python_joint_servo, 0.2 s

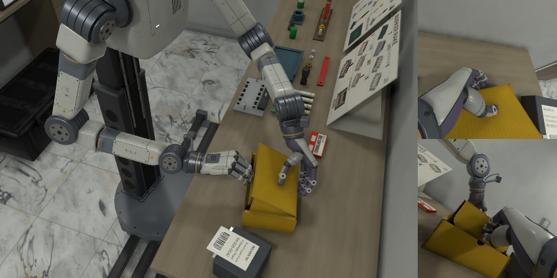R joints -20 17 -13 105 -15 7 26, 479 -146 101, 74 26 -62, 59 21 78, 0, tips 13 40 124, 21 49 125, 4 49 125, -12 51 121, -27 53 109. L joints 41 6 -57 71 30 -51 95, 605 -121 100, -4 -77 -64, -86 -30 42, 58, tips 17 -11 125, 21 -84 125, 4 -85 125, -13 -83 122, -27 -87 109. Torso joints 818. Base. Camera 720 -780 986, -34 58 -74, 86 51 0
right.servo_j([-0.347, 0.297, -0.224, 1.839, -0.268, 0.127, 0.458])
right.gripper.move(0.000)
right.move_thumb(0.013, 0.040, 0.124)
right.move_index(0.021, 0.049, 0.125)
right.move_middle(0.004, 0.049, 0.125)
right.move_ring(-0.012, 0.051, 0.121)
right.move_little(-0.027, 0.053, 0.109)
left.servo_j([0.708, 0.097, -1.002, 1.236, 0.518, -0.897, 1.666])
left.gripper.move(0.058)
left.move_thumb(0.017, -0.011, 0.125)
left.move_index(0.021, -0.084, 0.125)
left.move_middle(0.004, -0.085, 0.125)
left.move_ring(-0.013, -0.083, 0.122)
left.move_little(-0.027, -0.087, 0.109)
torso.move(0.818)
base.move(0.000, 0.000, 0.000)

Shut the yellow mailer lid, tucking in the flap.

right.servo_j([-0.365, 0.292, -0.212, 1.832, -0.268, 0.159, 0.453])
right.move_thumb(0.015, 0.044, 0.123)
right.move_index(0.022, 0.049, 0.125)
right.move_middle(0.003, 0.049, 0.125)
left.servo_j([0.684, 0.097, -1.049, 1.265, 0.364, -0.865, 1.742])
left.move_thumb(0.013, -0.011, 0.124)
left.move_middle(0.004, -0.084, 0.125)
left.move_ring(-0.013, -0.083, 0.121)
left.move_little(-0.028, -0.087, 0.109)
